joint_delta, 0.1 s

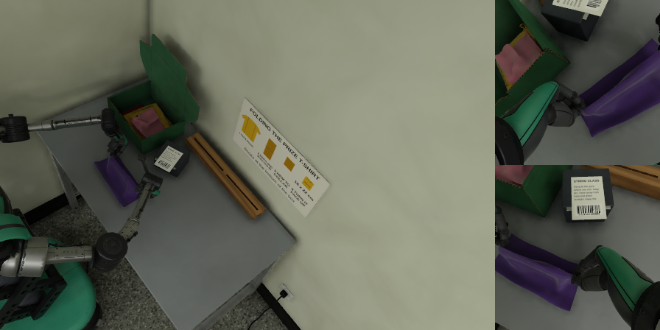R joints 70 32 -83 69 86 -60 46, 537 -82 50, -49 41 -77, 85 2 -53, 0, tips 14 41 125, 22 50 126, 5 49 125, -13 47 122, -28 49 109. L joints 51 15 -42 65 37 -92 24, 538 123 50, -53 4 -85, -85 6 53, 0, tips 14 -53 119, 27 -51 125, 3 -57 126, -12 -49 122, -27 -50 109. Torso joints 312. Base. Camera 131 -797 1534, 48 30 -82, 74 -65 19

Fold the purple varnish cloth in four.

R495486501472503500485501t506537481i497479490m500490495r500500500 L510487495461495516488500t505482489i492514493m501512494r500500500l500500500
